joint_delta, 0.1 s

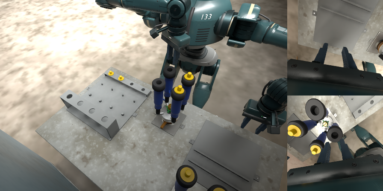R joints 120 16 -89 106 -61 91 -59, 333 2 1093, 2 -1 -100, -50 -87 0, 27. L joints 101 74 -99 108 -87 90 -147, 416 366 950, 1 0 -100, -4 -100 0, 40. Torso joints 363. Base. Camera 868 186 1537, -54 -34 -77, -48 88 -5

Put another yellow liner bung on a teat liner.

R487601481607484484498503 L499500500500499499501500 B500500500
